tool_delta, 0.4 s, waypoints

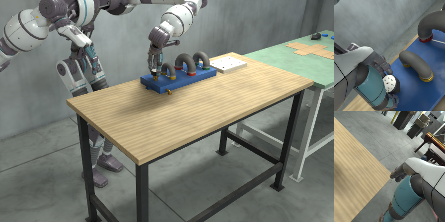R -333 510 1313, 0 100 0, 84 0 -54, 119, tips 21 -14 152, 30 130 154, 6 130 155. L -45 694 1727, 1 100 -2, 35 -2 -94, 56, tips 21 -20 153, 34 -96 154, 9 -96 154. Base. Camera 1640, 1 48 88, 100 -2 0

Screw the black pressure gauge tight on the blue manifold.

R501500500500500500500t500500500 L500500499501499397501t500500500i500500500 B499500500
